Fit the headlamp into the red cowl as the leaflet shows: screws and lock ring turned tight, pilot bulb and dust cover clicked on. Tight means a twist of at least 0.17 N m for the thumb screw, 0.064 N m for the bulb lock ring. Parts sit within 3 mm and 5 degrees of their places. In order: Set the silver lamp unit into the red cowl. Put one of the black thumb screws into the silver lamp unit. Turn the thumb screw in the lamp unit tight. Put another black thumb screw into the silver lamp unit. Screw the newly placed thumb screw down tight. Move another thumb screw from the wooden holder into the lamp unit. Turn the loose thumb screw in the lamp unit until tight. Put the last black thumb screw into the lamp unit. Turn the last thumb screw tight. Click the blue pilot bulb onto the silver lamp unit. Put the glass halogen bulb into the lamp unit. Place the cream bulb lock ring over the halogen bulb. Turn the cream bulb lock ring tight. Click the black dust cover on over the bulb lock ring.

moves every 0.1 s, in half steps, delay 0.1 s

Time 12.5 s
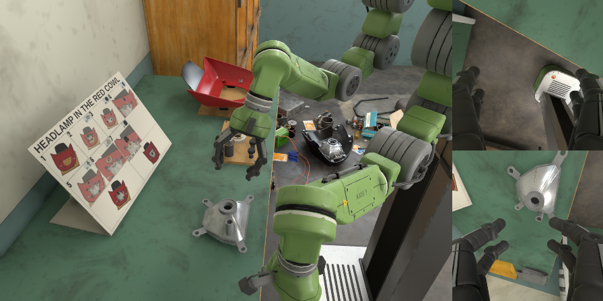C538 R499639407468591473594527480059t518462647i518537647m482537647r482462647e572615470 L520655327500600500472500596126t518574647i518426647m482426647r482574647e575610379

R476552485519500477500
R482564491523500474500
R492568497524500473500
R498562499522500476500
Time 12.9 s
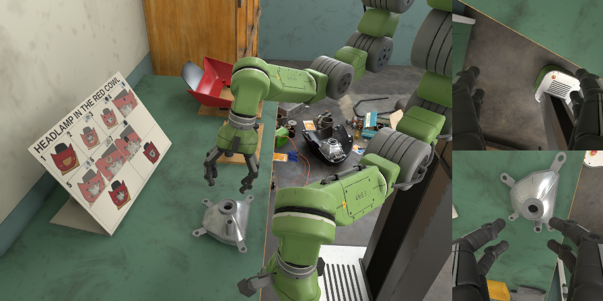C538 R494650405483597486597515483059t518462647i518537647m482537647r482462647e562609462 L520656327500600500472500596126t518574647i518426647m482426647r482574647e575610379

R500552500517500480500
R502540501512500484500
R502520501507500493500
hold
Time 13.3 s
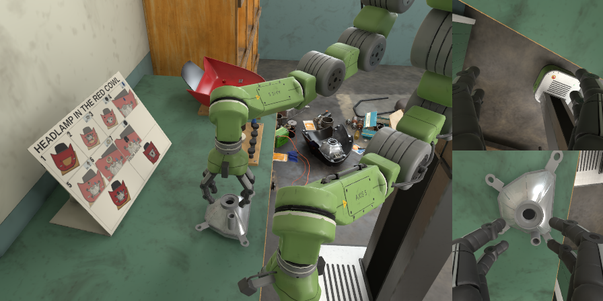C538 R494662405499600499599501484059t518462647i518537647m482537647r482462647e554603455 L520655327500600500472500596126t518574647i518426647m482426647r482574647e575610379

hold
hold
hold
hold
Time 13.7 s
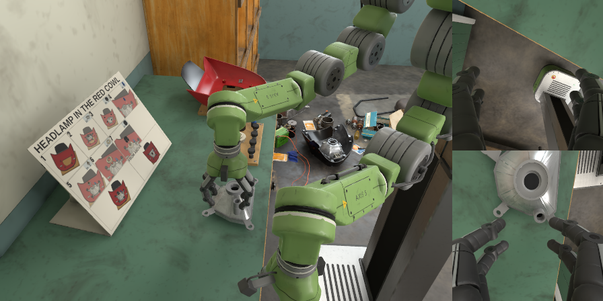C538 R494663405499600500599501484059t518462647i518537647m482537647r482462647e554602455 L520655327500600500472500596126t518574647i518426647m482426647r482574647e575610379

R507498523
R513498543500498500500
R518500558
R517500560
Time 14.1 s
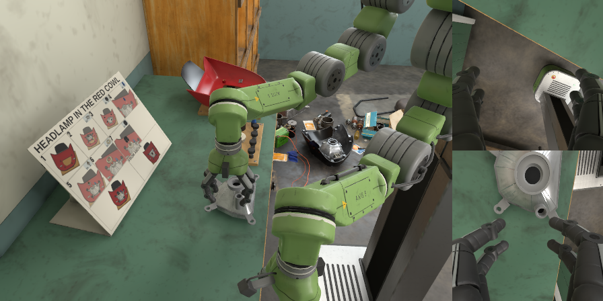C538 R495662409499600500599501485059t518462647i518537647m482537647r482462647e556605458 L520656327500600500472500596126t518574647i518426647m482426647r482574647e575610379

R516500554501498498500
R512500541
R508500521
hold
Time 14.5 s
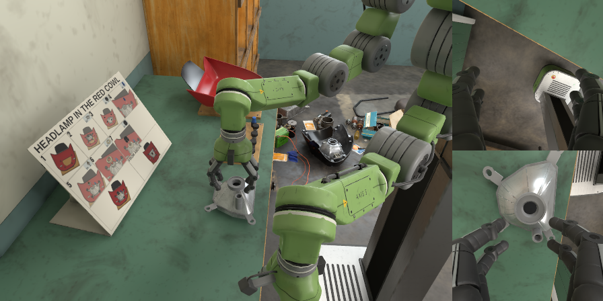C538 R498662419500600500599500486059t518462647i518537647m482537647r482462647e560609465 L520655327500600500472500596126t518574647i518426647m482426647r482574647e575610379

R502498501500500500500
hold
R501498506
R504498517
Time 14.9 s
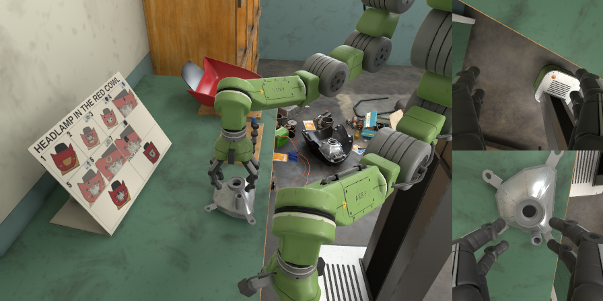C538 R498663420500600500599500486059t518462647i518537647m482537647r482462647e560609465 L520656327500600500472500596126t518574647i518426647m482426647r482574647e575610379

R509500527500498500500
R511500531
R509500527
R507500516
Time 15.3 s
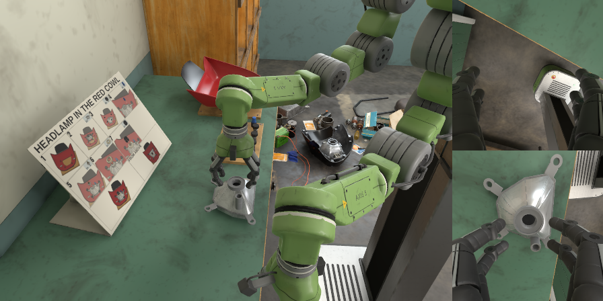C538 R499663424500600500599500487059t518462647i518537647m482537647r482462647e562610468 L520656327500600500472500596126t518574647i518426647m482426647r482574647e575610379

hold
R502498501
hold
hold
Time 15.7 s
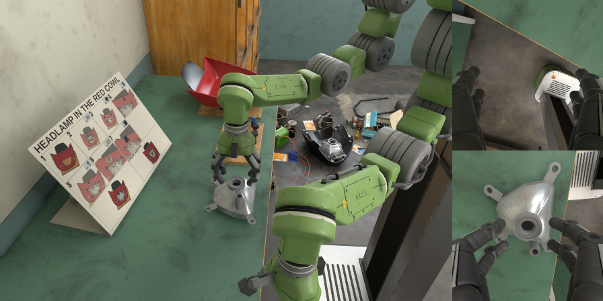C538 R500663426500600500599500487059t518462647i518537647m482537647r482462647e563611469 L520656327500600500472500596126t518574647i518426647m482426647r482574647e575610379

hold
R502512504
R504526505
R504530505
